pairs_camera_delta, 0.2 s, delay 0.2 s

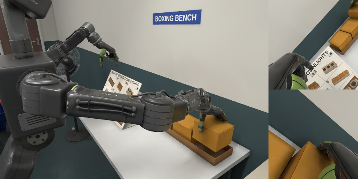R 353 167 851, 14 90 42, 83 -33 44, 96, tips 15 -11 122, 21 116 117, 4 113 121, -13 114 117, -28 109 99. L -143 -145 1047, 3 94 35, -96 13 -25, 47, tips 15 -4 125, 15 -89 126, 6 -43 74, -10 -41 66, -22 -39 59. Base. Camera 613, -3 -93 -36

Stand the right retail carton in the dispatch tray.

R: position x=+1 y=+43 z=+17 rotation rx=+0.0 ry=+0.1 rz=-0.2 grip=-1 thumb thumb_x=-3 thumb_y=+25 thumb_z=+2 index index_x=+0 index_y=-14 index_z=+5 middle middle_x=+1 middle_y=-13 middle_z=+2 ring ring_x=+0 ring_y=-9 ring_z=+3 little little_x=+0 little_y=+0 little_z=+0 | L: position x=+0 y=+0 z=+0 rotation rx=+0.0 ry=+0.0 rz=+0.0 grip=-1 index index_x=+0 index_y=+0 index_z=+0 middle middle_x=+0 middle_y=+0 middle_z=+0 ring ring_x=+0 ring_y=+0 ring_z=+0 little little_x=+0 little_y=+0 little_z=+0 | base forward=+0 left=+0 turn_left=+0.0
